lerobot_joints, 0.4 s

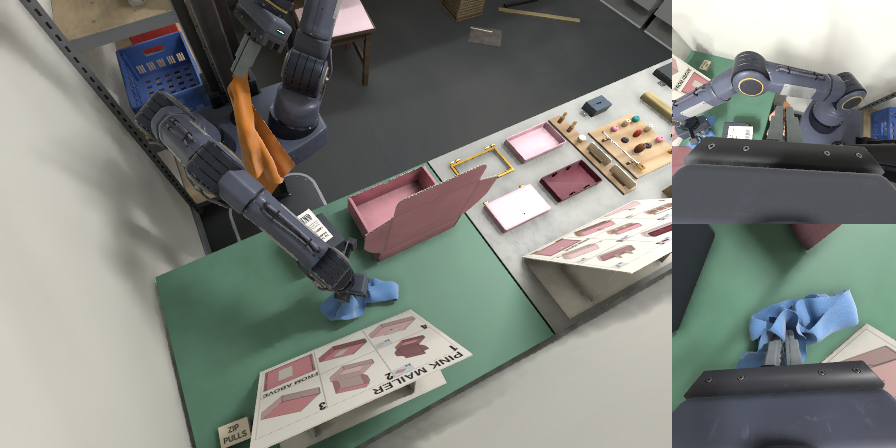R joints -22 79 -3 43 -5 56 -119, 637 85 843, 8 24 -97, 61 75 24, 5. L joints -35 -14 7 101 15 70 -41, 256 12 1300, 13 -70 -70, -98 -18 0, 2. Torso joints 530. Base. Camera 859 -40 1754, -42 16 -89, 41 91 -3
{"right_j1.pos": -21.8, "right_j2.pos": 78.7, "right_j3.pos": -3.4, "right_j4.pos": 43.4, "right_j5.pos": -4.7, "right_j6.pos": 55.7, "right_j7.pos": -118.6, "right_grip.pos": 4, "left_j1.pos": -35.4, "left_j2.pos": -13.8, "left_j3.pos": 6.9, "left_j4.pos": 101.2, "left_j5.pos": 15.0, "left_j6.pos": 70.5, "left_j7.pos": -40.9, "left_grip.pos": 2, "t1.pos": 529.9, "forward.pos": 0.0, "left.pos": 0.0, "turn_left.pos": 0.0}

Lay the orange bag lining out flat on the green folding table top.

{"right_j1.pos": -21.7, "right_j2.pos": 78.7, "right_j3.pos": -3.4, "right_j4.pos": 43.7, "right_j5.pos": -4.7, "right_j6.pos": 55.5, "right_j7.pos": -118.6, "right_grip.pos": 41, "left_j1.pos": -35.4, "left_j2.pos": -13.9, "left_j3.pos": 6.9, "left_j4.pos": 101.2, "left_j5.pos": 15.0, "left_j6.pos": 70.5, "left_j7.pos": -40.9, "left_grip.pos": 4, "t1.pos": 529.9, "forward.pos": 0.0, "left.pos": 0.0, "turn_left.pos": 0.0}
